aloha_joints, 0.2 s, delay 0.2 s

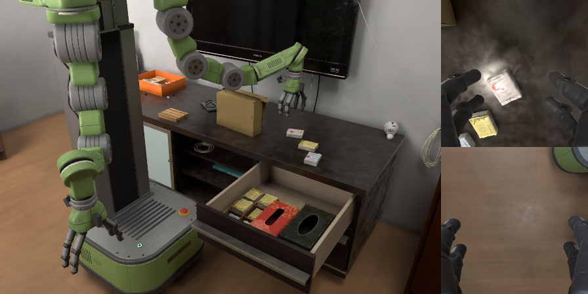R joints 43 -10 18 108 111 158 -21, 318 -414 545, 0 0 -100, 0 100 0, 126, tips 18 -74 147, 18 74 147, -18 74 147, -18 -74 147. L joints 58 20 34 54 127 140 -33, 359 632 603, 1 -1 -100, 20 98 -1, 82, tips 18 49 147, 18 -49 147, -18 -48 147, -18 48 147. Torso joints 434. Base. Camera 1052 -840 1271, -52 71 -47, 80 59 0
[1.007, 0.357, 0.589, 0.949, 2.215, 2.438, -0.569, 0.65, 0.018, 0.049, 0.147, 0.018, -0.049, 0.147, -0.018, -0.048, 0.147, -0.018, 0.048, 0.147, 0.742, -0.167, 0.318, 1.881, 1.941, 2.760, -0.373, 1.00, 0.018, -0.074, 0.147, 0.018, 0.074, 0.147, -0.018, 0.074, 0.147, -0.018, -0.074, 0.147, 0.434, 0.000, 0.000, 0.000]

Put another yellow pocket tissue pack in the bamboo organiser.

[1.226, 0.351, 0.605, 0.910, 2.226, 2.379, -0.801, 0.65, 0.018, 0.049, 0.147, 0.018, -0.049, 0.147, -0.018, -0.049, 0.147, -0.018, 0.049, 0.147, 0.741, -0.167, 0.318, 1.881, 1.941, 2.759, -0.372, 1.00, 0.018, -0.074, 0.147, 0.018, 0.074, 0.147, -0.018, 0.074, 0.147, -0.018, -0.074, 0.147, 0.434, 0.000, 0.000, 0.000]
